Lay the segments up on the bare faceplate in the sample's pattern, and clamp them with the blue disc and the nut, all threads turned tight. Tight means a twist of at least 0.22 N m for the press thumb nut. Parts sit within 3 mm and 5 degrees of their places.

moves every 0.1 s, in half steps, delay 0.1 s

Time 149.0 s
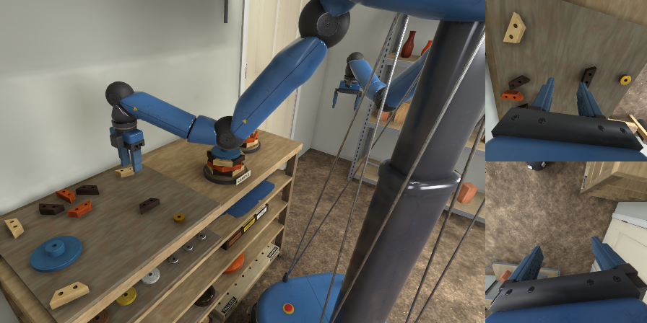C530 R638618591500600500404500526094e648581515 L422626442500600500584500446045e499589435

hold
B499502500
B497509500
B494518499
B491526498
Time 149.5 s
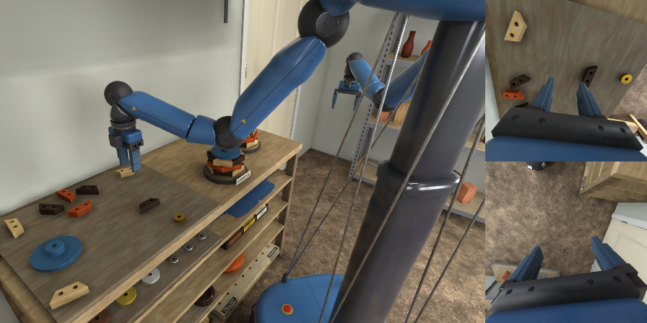C530 R636619589500600500404500526094e645581512 L420626441499600499584500446045e496589433

B488532498
B486538498
B485540498
L500500500 B486540497
B487538497
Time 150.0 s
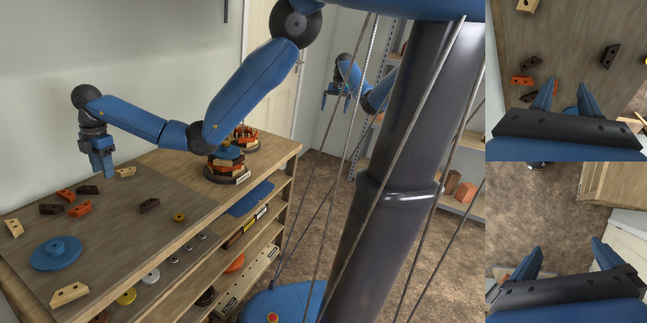C530 R616618575500600500404500527094e627581500 L398627429500600500584500445045e477589422

B488534498
B490529499
B492522499
B495513499
hold
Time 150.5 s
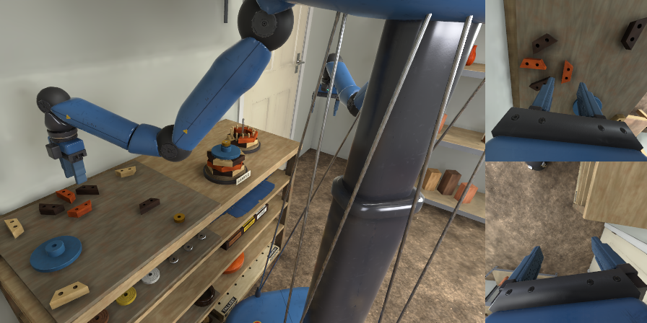C530 R604618568500600500404500528094e614581492 L386627423500600500583500445045e464589415

hold
hold
hold
hold
hold
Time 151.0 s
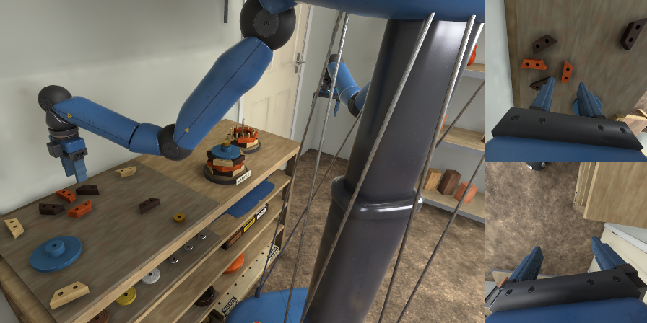C530 R606618569500600500404500528094e615581492 L388626424500600500583500445045e464589415

hold
hold
hold
hold
R500502500 L500500500
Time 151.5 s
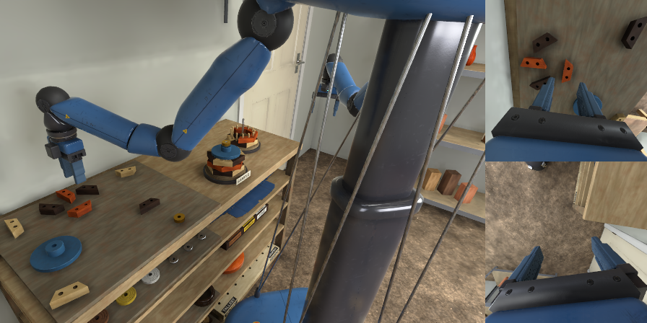C530 R606618569500600500404500528094e615581492 L387626424500600500583500445045e464589415

R498510499e500510500 L498512499e500510500
R498524499e500528500 L498528499e500528500
R500540500e500540500 L500540500e500540500
R502550501e501544498 L502548501e503544499
R502548501e501542498 L502548501e503542499
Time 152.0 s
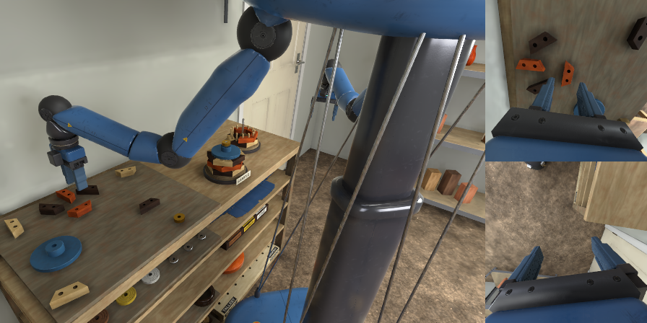C530 R605627569500600500404500528094e615589492 L387635424500600500583500445045e464597415

R500542500e501540498 L501544498e500540500
R500536500e500540500 L501538498e500538500
R499534497e500540500 L501534498e500540500
R501522498e499536502 L500522500e497536501
R500508500
